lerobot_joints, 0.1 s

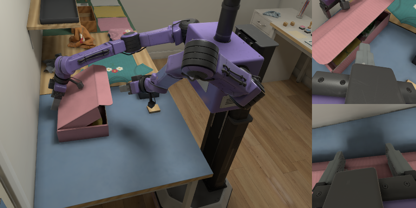R joints 73 21 108 45 -98 -78 49, 740 -220 67, 38 -1 -92, -2 -100 0, 86. L joints 131 10 46 129 -2 43 -78, 436 -89 191, 56 -65 -51, -82 -51 -26, 0. Torso joints 729. Base. Camera 631 825 896, -28 -71 -64, -95 31 7
{"right_j1.pos": 72.5, "right_j2.pos": 20.6, "right_j3.pos": 108.2, "right_j4.pos": 45.4, "right_j5.pos": -97.6, "right_j6.pos": -78.2, "right_j7.pos": 48.6, "right_grip.pos": 91, "left_j1.pos": 131.5, "left_j2.pos": 10.5, "left_j3.pos": 46.3, "left_j4.pos": 128.8, "left_j5.pos": -2.0, "left_j6.pos": 43.1, "left_j7.pos": -78.2, "left_grip.pos": 0, "t1.pos": 728.9, "forward.pos": 0.0, "left.pos": 0.0, "turn_left.pos": 0.0}

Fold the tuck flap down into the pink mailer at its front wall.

{"right_j1.pos": 72.5, "right_j2.pos": 20.7, "right_j3.pos": 108.2, "right_j4.pos": 45.5, "right_j5.pos": -97.8, "right_j6.pos": -77.9, "right_j7.pos": 48.7, "right_grip.pos": 91, "left_j1.pos": 130.2, "left_j2.pos": 5.7, "left_j3.pos": 50.0, "left_j4.pos": 125.4, "left_j5.pos": 6.1, "left_j6.pos": 47.0, "left_j7.pos": -76.5, "left_grip.pos": 0, "t1.pos": 729.4, "forward.pos": 0.0, "left.pos": 0.0, "turn_left.pos": 0.0}
